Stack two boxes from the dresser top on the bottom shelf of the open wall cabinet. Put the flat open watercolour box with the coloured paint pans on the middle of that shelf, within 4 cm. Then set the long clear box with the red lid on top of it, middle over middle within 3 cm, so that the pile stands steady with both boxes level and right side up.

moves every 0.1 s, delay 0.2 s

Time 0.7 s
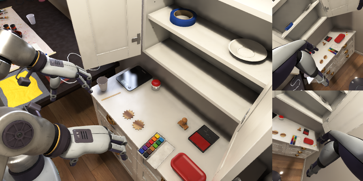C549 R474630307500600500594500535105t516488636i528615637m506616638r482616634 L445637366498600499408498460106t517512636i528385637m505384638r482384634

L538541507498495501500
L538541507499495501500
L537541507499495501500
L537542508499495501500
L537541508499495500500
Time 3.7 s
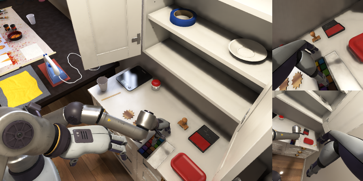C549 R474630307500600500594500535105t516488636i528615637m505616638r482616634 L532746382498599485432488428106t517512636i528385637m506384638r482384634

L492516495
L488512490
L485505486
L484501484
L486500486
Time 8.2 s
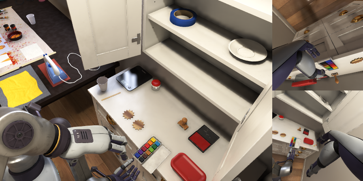C549 R474630307500600500594500535105t516488636i528615637m505616638r482616634 L496754348571502570489402514056t517485637i526413638m506412638r485412634

L503506506507508505500
L503503505503504503500
L502501503501502501500
hold
hold
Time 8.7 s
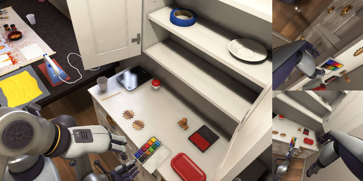C549 R474630307500600500594500535105t516488636i528615637m505616638r482616634 L498758351583500556500400500056t517485637i526413638m505412638r485412634

L506500507500501500500t500497500i500503500m500502500r500503500
L512501515500503500500t500495500i500505500m500505500r500505500
L515502520499504500500t500495500r500505500
L516502520500504500500t500496500i500505500m500505500r500505500
L514502517500503500500t500496500i500505500m500504500r500505500
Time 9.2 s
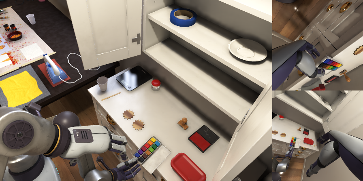C549 R474630307500600500594500535105t516488636i528615637m506616638r482616634 L501759355584500554500400500049t517481637i525417638m506416638r485415634

L510502513500503500500t500496500i500505500m500504500r500505500
L505500507t500496500i500504500m500504500r500505500
L502500502t499496500i500504500m500504500r500505500
Lt499496500i500504500m500504500r500505500
Lt500496500i500504500m500504500r500505500
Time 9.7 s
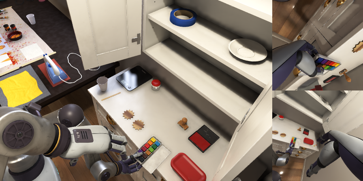C549 R474630307500600500594500535105t516488636i528615637m506616638r482616634 L507759361587500550500400500036t517476637i525424638m505422637r486423634

Lt500496500i500504500m500504500r500505500
Lt500496500i500504500m500504500r500505500
Lt500496500i500504500m500504500r500505500
Lt500495500i500504500m500504500r500505500
Lt500495500i500505500m500504500r500505500
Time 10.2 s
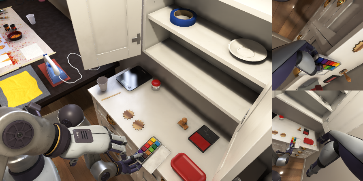C549 R474630307500600500594500535105t516488636i528615637m505616638r482616634 L507759361587500550500400500024t517470637i524430638m505429637r487431634

Lt500495500i500505500m500504500r500505500
Lt500495500i500505500m500504500r500505500
L500498500t499500500i500505500m500504500r500501500
L500486501t500501500i500500499m500504501
L501471502i500499499m500504500
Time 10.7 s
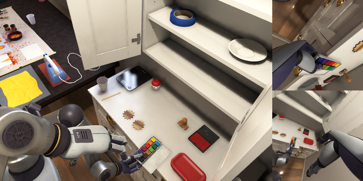C549 R474630307500600500594500535105t516488636i528615637m505616638r482616634 L507759361587500550500400500012t517464637i524436638m505435637r487437635

L506459507500499500500t500497500i500502500m500500499r500501499
L510451512t501487496i499508498m500502498r500502499
L510447514t502478493i499514496m500505497r500503499
L508446514t503473489i499518493m500509496r500504499
L508446513500500499500t502475490r500504498
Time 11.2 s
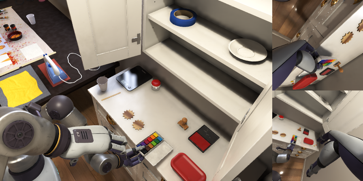C549 R474630307500600500594500535105t516488636i528615637m505616638r482616634 L509740365586501550501400500011t517463637i524436638m506436638r487438634

L507447513r500504498
L507446513
L507445514500500499500r500503499
L507445514500501499500
L506446515
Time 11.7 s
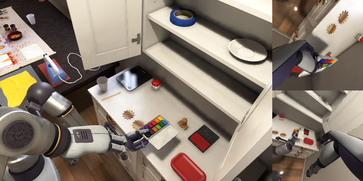C549 R474630307500600500594500535105t516488636i528615637m505616638r482616634 L513711372586501550501400500009t517462636i523437638m506437637r487439633

L505447515501501499500
L504447516501502499500
L504445517500502499500
L504448516500503499500
L504447518501503499500
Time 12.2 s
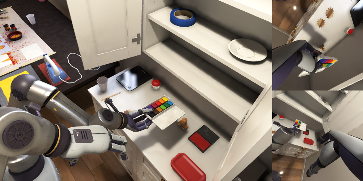C549 R474630307500600500594500535105t516488636i528615637m506616638r482616634 L515682381588500548500400500009t517462636i523437638m505437637r487439633

L504449520502504499500
L507459522502504497500
L509472522502503496500
L509483516502502497500
L506491510502501497500
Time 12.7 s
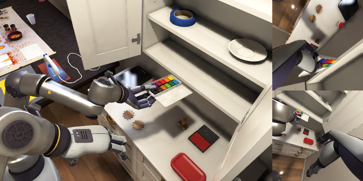C549 R474630307500600500594500535105t516488636i528615637m505616638r482616634 L518658391591498542498400500009t517462636i523437638m506437637r487439633

L503497504
hold
hold
hold
L509500508502499498500
L519500516505498496500
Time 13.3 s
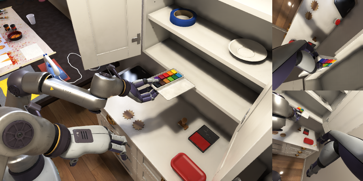C549 R474630307500600500594500535105t516488636i528615637m506616638r482616634 L520654395591494541495400498009t517462636i523437638m506437637r487439633

L527503522505498496500
L529503524504499496500
L531505527503499497500
L528506525503500498500t501476491i498519492
L523511520502500498500
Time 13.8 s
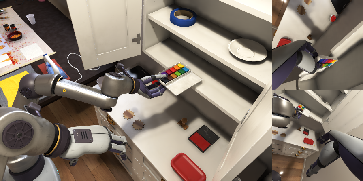C549 R474630307500600500594500535105t516488636i528615637m505616638r482616634 L531655403590487542490401491009t517462636i523437638m505437637r487439633

L515515514
L508513507
L503508502
L500503500
hold
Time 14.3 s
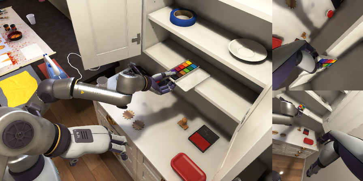C549 R474630308500600500594500535105t516488636i528615637m506616638r482616634 L541661413589484542488401489009t517462637i523437638m505437637r487439633

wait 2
L500500499500500500500t500482494i499514495m500506498r500502499
Lt500494498i500505498m500502499r500501500
L500500500t500501500i500499500m500499500r500499500
Lt500501500i500499500m500499500r500499500
Lt500501500i500498500m500498500r500498500
Lt500502500i500498500m500498500r500497500
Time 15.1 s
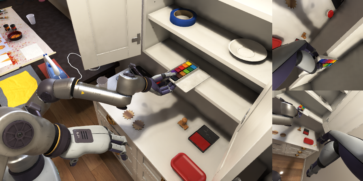C549 R474630307500600500594500535105t516488636i528615637m506616638r482616634 L541662413589484542488401489012t517464637i524435639m506436638r487438634

Lt500505500i501493500m500494500r499493500
Lt500510500i501488499m500488499r499490500
Lt500514500i502482498m500485499r499489500
Lt500512500i501487499m500486500r499485500
Li501494500m500492500
hold
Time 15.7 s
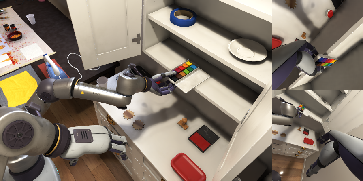C549 R474630307500600500594500535105t516488636i528615637m506616638r482616634 L541661413589484542488401489036t517475637i525421638m506423637r486426634

Li500501500
Li500501500r500499500
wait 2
L500501500
hold
L499500499
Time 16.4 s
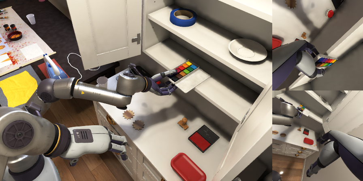C549 R474630307500600500594500535105t516488636i528615637m506616638r482616634 L541662413589484542488401489050t517482637i526416638m506415637r485415634

L491499493
L483499485
L478502481
L480507481498501501500
L490516486496502501500
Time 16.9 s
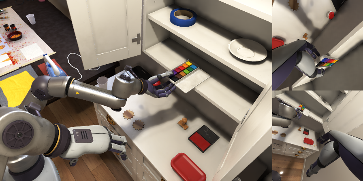C549 R474630307500600500594500535105t516488636i528615637m505616638r482616634 L536661408589484542488401489050t517482637i526416638m505415637r485415634

L502524493495502501500
L511521503496502501500
L517510511
L519503515
L520500516
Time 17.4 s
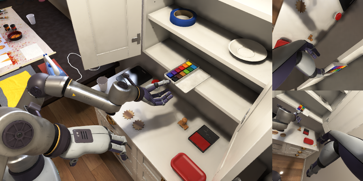C549 R474630307500600500594500535105t516488636i528615637m506616638r482616634 L536670405591488541489401495050t517482637i526416638m505415637r485415634

L519499516
L517500514
L513500510
L508500506
L504499503
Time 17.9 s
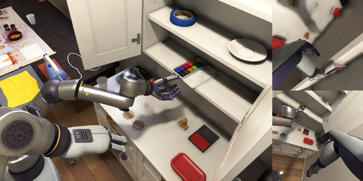C549 R474630307500600500594500535105t516488636i528615637m505616638r482616634 L546671413591488540489401495050t517482637i526416638m506415637r485415634

hold
L500500500
hold
L498500498t500503500i500497500m500497500r500497500
L491502490496498500500t500509500i501491500m500492500r499491500
L483504480492496499500t500514500i501486500m500487500r499486500
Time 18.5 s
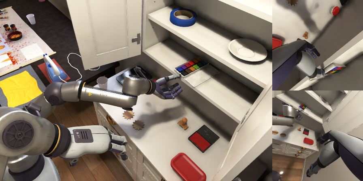C549 R474630307500600500594500535105t516488636i528615637m506616638r482616634 L547670414591488540489401495050t517482637i526416638m505415637r485415634

L481508475484493497500t500517500i502484500m500484500r499484500
L485513476476490495500t500517500i501486501m500483501r499485500
L491515478473488495500t500516499i501485500m500483501r499484500
L494516481473487495500i501490499m500489500
L497517483473487495500t500505499i501494499
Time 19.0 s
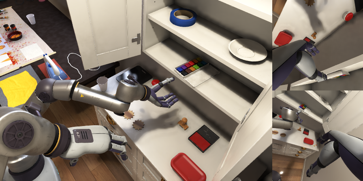C549 R474630307500600500594500535105t516488636i528615637m506616638r482616634 L540674405586495551484403516090t516502637i527396638m505395638r483395634

L499516484473488494500r500498500
L501516485472488494500
L501516486472488495500
L501516486473488496500
L501516486474488496500
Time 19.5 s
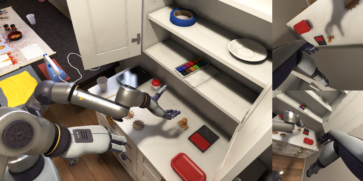C549 R474630307500600500594500535105t516488636i528615637m506616638r482616634 L537684396572518567466424556106t516512636i528386637m506384638r482384634

L503516486473487496500
L503516487472487496500
L503516488473488496500
L502516489473488497500
L503516488472488497500
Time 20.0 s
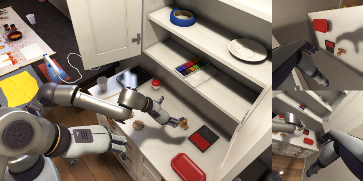C549 R474630307500600500594500535105t516488636i528615637m505616638r482616634 L538694388559548566446463575106t516513636i528386637m505384638r482384634

L503515489472488497500
L503516490472488497500
L504516490473489497500
L504516490473489498500
L504516491472489498500
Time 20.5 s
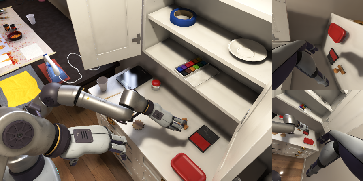C549 R474630307500600500594500535105t516488636i528615637m506616638r482616634 L539703381549574546428505569106t516513636i528386637m505384638r482384634

L504516491472489498500
L504516492473489499500
L504516492472489499500
L504516492472490499500
L505516492472490499500
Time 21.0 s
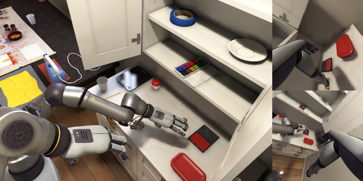C549 R474630307500600500594500535105t516488636i528615637m505616638r482616634 L542713375545588512417537541106t516513636i528386637m505384638r482384634

L505517492471490499500
L505517492472490499500
L505517492472490499500
L505518492471491500500
L505517493471491500500
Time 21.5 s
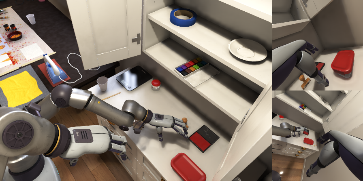C549 R474630307500600500594500535105t516488636i528615637m506616638r482616634 L544721369548584474413549500106t516513636i528386637m505384638r482384634

L504518492471491500500
L504517492472490499500
L505518493472490499500
L505518491472491499500
L504518491475492500500
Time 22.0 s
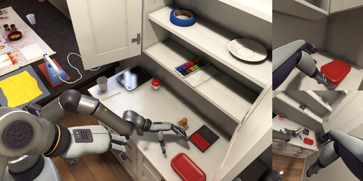C549 R474630307500600500594500535105t516488636i528615637m506616638r482616634 L547730363555561443417538460106t516513636i528386637m506384638r482384634

L504516491481494500500
L504512493489496499500
L503509495494498499500
hold
L501501499
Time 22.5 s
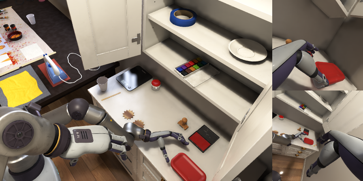C549 R474630307500600500594500535105t516488636i528615637m506616638r482616634 L550737358564535431423518438106t516513636i528386637m506384638r482384634

hold
hold
L502509495
L504518490
L506522486
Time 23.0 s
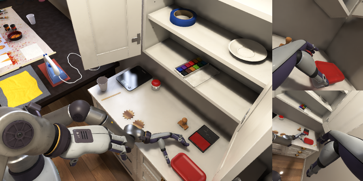C549 R474630307500600500594500535105t516488636i528615637m506616638r482616634 L550738358564533431424518438106t516513636i528386637m505384638r482384634

L508521485
L510518485
L510513486
L507508490
L505504494
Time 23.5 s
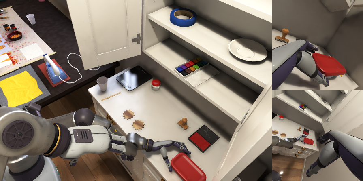C549 R474630307500600500594500535105t516488636i528615637m505616638r482616634 L554748351564533431424518438106t516513636i528386637m506384638r482384634

L502502498
hold
L500500500
hold
Lt500493501i500502501m500503500r500503500
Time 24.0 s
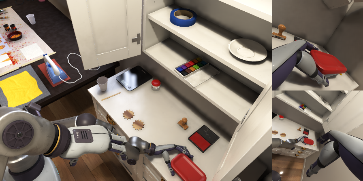C549 R474630307500600500594500535105t516488636i528615637m505616638r482616634 L556751347564533431424518438106t516513636i528385637m506384638r482384634

Lt500491501i500504501m500505500r500505500
Lt500492501i500504501m500505500
Lt500495500i500505500m500505500r500504500
Li500504500m500505500r500504500
Lt500501500i500499500m500505500r500504500
Lt500501500m500505500r500504500
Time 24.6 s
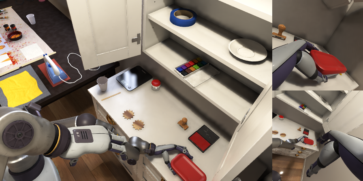C549 R474630307500600500594500535105t516488636i528615637m505616638r482616634 L556751347564534431424518438095t516503637i528391638m506391638r483390634

Lm500505500r500504500
Lm500505500r500504500
Lm500505500r500504500
Lm500505500r500504500
Lm500505500r500504500
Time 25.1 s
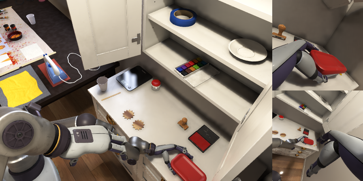C549 R474630307500600500594500535105t516488636i528615637m506616638r482616634 L556750347564533431424518438093t516504637i528389638m506399638r484397634

Lm500505500r500504500
Lm500505500r500504500
Lm500505500r500505500
Lm500505500r500505500
Lm500505500r500505500
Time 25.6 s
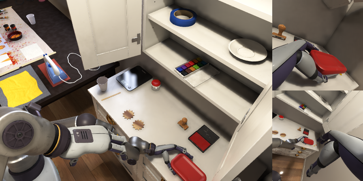C549 R474630307500600500594500535105t516488636i528615637m505616638r482616634 L556750347564533431424518438090t516504637i528389638m505407638r484403634

Lm500505500r500505500
Lm500505500r500505500
Lt500492501i500503501m500501499r500496500
Lt501478501i499510502m500504498
Lt501466500i499517503m500508498
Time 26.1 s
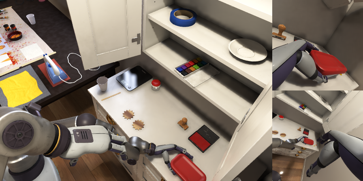C549 R474630307500600500594500535105t516488636i528615637m506616638r482616634 L556750347564533431424518438087t516504637i528389638m506413638r485411634

L500498501t501466500i499518503m500511498r500499500
L500487502t501466499i499517502m500512498r500501500
L500473505500501500500t502467499i499516502
L500460509500503501500t504467499i499515502
L499454515500503501500
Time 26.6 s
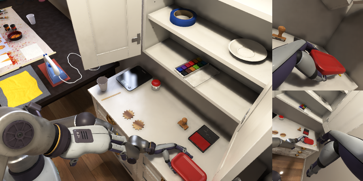C549 R474630307500600500594500535105t516488636i528615637m505616638r482616634 L556747348564533431424518438081t515500637i528394639m505412638r484406634

L498450518501503500500
L498451518500503500500
L497450518500503500500
L496450519500503500500
L494452519499502499500
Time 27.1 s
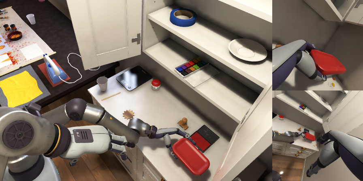C549 R474630307500600500594500535105t516488636i528615637m505616638r482616634 L555722356560535428420517442080t515500637i527394639m505412638r484406634

L494452519499502499500
L493451518
L493450518
L491451517
L490450516500499499500
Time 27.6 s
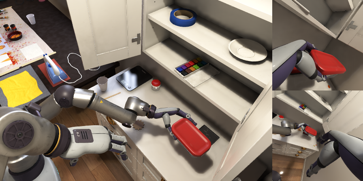C549 R474630307500600500594500535105t516488636i528615637m505616638r482616634 L552695366558534426418517445081t515500637i527394639m505412638r484406634

L488451514499498500500
L487451512499497500500t505467499
L486451514500495500500
L488452516500493501500
L492455522500489501500
